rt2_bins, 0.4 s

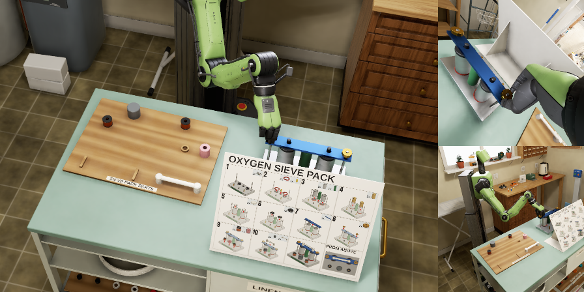R 581 -277 149, 0 0 -100, 90 -43 0, 10, tips 23 29 124, 15 64 124, 7 44 66, -10 40 59. Base. Camera 1390 -1109 1500, -49 39 -78, 58 81 4

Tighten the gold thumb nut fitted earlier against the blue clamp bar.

0 128 128 128 128 128 128 255 125 129 128 128 128 128 128 128 128 128 128 128 128 128 128
